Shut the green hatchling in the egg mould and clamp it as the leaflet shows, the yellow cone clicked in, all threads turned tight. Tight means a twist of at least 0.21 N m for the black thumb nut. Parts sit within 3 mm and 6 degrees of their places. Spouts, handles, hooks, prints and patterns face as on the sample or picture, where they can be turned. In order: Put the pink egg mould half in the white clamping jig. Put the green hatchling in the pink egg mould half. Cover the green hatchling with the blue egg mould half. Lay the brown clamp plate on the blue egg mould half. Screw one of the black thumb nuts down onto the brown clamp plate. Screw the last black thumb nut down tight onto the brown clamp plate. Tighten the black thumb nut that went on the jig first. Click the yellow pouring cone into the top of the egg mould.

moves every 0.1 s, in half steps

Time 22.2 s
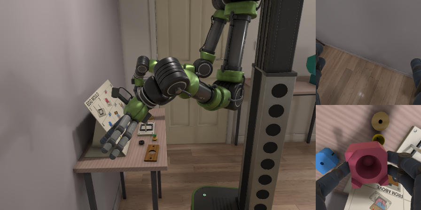C521 R466607565499600498556499417047t500468645i512532646m488532646e562562558 L465572368436561453464530588126t500575645i512426647m488426647e561564438

R516432347494420499500
R521446347493416497500
R525468354495414496500
R531490369495414496500
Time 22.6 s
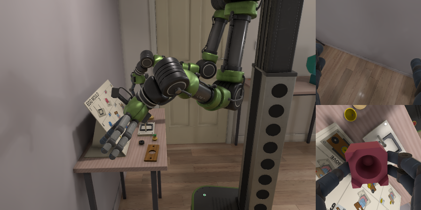C521 R469599541502600496587497451047t500468645i512532646m488532646e565563554 L465572368436561453465530588126t500575645i512426647m488426647e561564438

R535520397499420498500
R538548424502428499500
R539584450503440501500
R535610470504452502500
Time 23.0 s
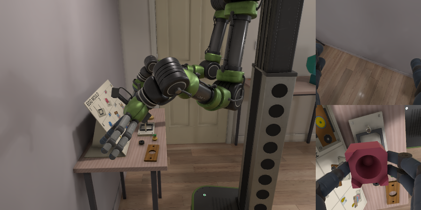C521 R475607528504600499599496488047t500468645i512532646m488532646e570564553 L465572368436561453465530588126t500575645i512426647m488426647e561564438

R529622486502468503500
R520614494501482502500
R512590499499492503500
R506564501
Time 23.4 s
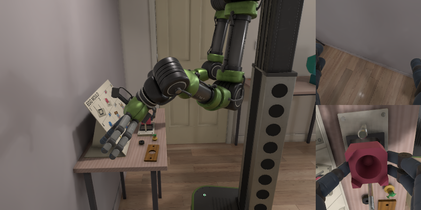C521 R478625527503600500600497499047t500468645i512532646m488532646e575565555 L465572368436561453465530588126t500575645i512426647m488426647e561564438

R504536502
hold
R502504503500500500500
hold
R501498502
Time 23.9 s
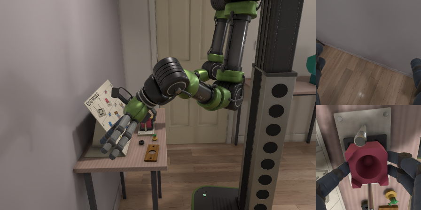C521 R478628527503600500600497500047t500468645i512532646m488532646e576565555 L465572368436561453465530588126t500575645i512426647m488426647e561564438

hold
R500502500
R500506500
R500510500
R500512500
